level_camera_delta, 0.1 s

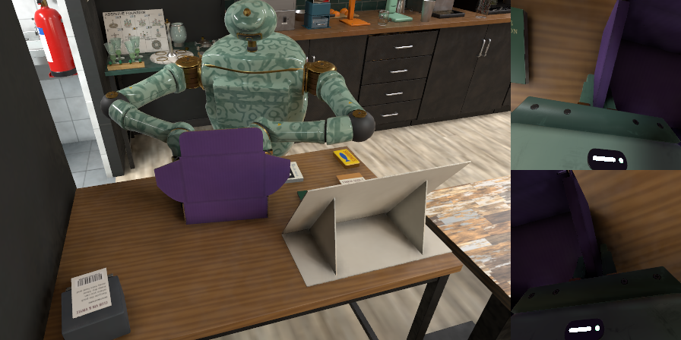R -221 719 904, 3 95 -32, -99 -1 -11, 18. L 17 718 935, 3 95 -31, -99 0 -11, 9. Base. Camera 739, -1 55 83, 100 1 0

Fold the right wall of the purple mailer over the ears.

R500502498497500500500 L501508499497501500498 B500500500
